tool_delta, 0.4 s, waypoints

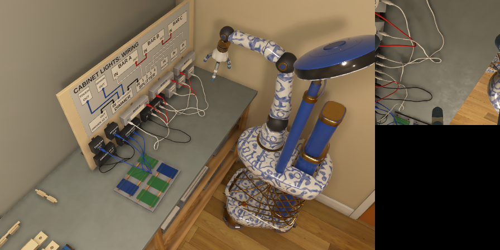R 157 1065 1346, -14 98 15, 71 21 -67, 142, tips 0 -82 146, 71 41 147, -71 41 147. Base. Camera 1360, 0 76 65, 100 0 0

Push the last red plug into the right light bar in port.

done
